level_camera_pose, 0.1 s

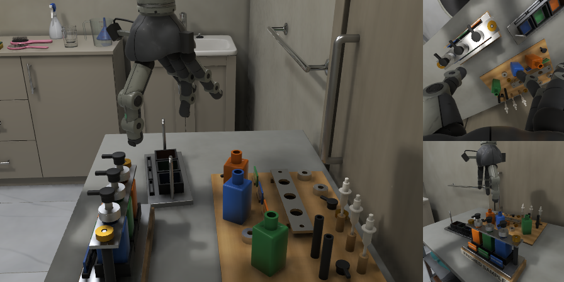R -84 278 701, 1 100 2, 55 -2 84, 110, tips 0 -72 176, 30 125 157, 0 62 178, -30 125 157. Camera 537, 0 42 91, 100 0 0
R479569425501600502555498584110t500500500i500500500m500500500r500500500

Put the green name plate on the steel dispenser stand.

R488570435503600503568496573093t500508500m500488500
